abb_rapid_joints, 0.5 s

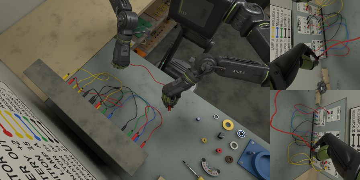R joints 119 33 -111 101 82 -61 12, 542 -123 240, 24 -43 -87, 63 75 -19, 1, tips 14 36 124, 16 58 126, 6 45 63, -10 43 56, -22 41 51. L joints 103 51 -94 114 58 -62 7, 550 188 240, 48 38 -79, -60 80 2, 0, tips 14 -39 124, 16 -61 125, 6 -45 63, -10 -43 56, -22 -42 51. Torso joints 457. Base. Camera 781 223 922, -26 -27 -93, -64 77 -5
T_ROB_R: MoveAbsJ [119.5,32.6,-111.5,101.4,81.6,-61.1,11.6], vmax, fine, tool0;
T_ROB_R: g_MoveTo 0.6;
T_ROB_R: Set_thumb [14.4,35.8,124.1];
T_ROB_R: Set_index [15.8,57.6,125.8];
T_ROB_R: Set_middle [6.1,45.2,62.9];
T_ROB_R: Set_ring [-10.1,43.1,56.2];
T_ROB_R: Set_little [-21.9,41.3,51.2];
T_ROB_L: MoveAbsJ [103.0,51.4,-94.1,114.4,58.0,-61.7,6.7], vmax, fine, tool0;
T_ROB_L: g_MoveTo 0.0;
T_ROB_L: Set_thumb [14.2,-39.1,123.8];
T_ROB_L: Set_index [15.9,-61.0,125.0];
T_ROB_L: Set_middle [6.4,-45.3,63.1];
T_ROB_L: Set_ring [-9.9,-42.9,56.3];
T_ROB_L: Set_little [-22.1,-41.9,51.4];
Set_torso [456.6];
Set_base [0.0,0.0,0.0];

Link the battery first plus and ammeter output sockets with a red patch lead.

T_ROB_R: MoveAbsJ [112.0,29.5,-107.5,91.2,79.5,-44.9,-7.8], vmax, fine, tool0;
T_ROB_R: g_MoveTo 0.0;
T_ROB_R: Set_thumb [16.3,49.6,119.3];
T_ROB_R: Set_index [18.2,42.9,120.1];
T_ROB_R: Set_middle [6.0,45.2,62.7];
T_ROB_R: Set_ring [-10.2,43.0,56.7];
T_ROB_R: Set_little [-21.5,41.3,51.2];
T_ROB_L: MoveAbsJ [101.1,43.4,-93.8,93.7,80.8,-45.9,-29.3], vmax, fine, tool0;
T_ROB_L: Set_thumb [16.2,-50.6,119.0];
T_ROB_L: Set_index [17.8,-49.3,121.1];
T_ROB_L: Set_middle [6.3,-45.1,63.6];
T_ROB_L: Set_ring [-10.1,-43.2,56.7];
T_ROB_L: Set_little [-21.4,-41.4,51.9];
Set_base [0.1,-0.1,0.0];
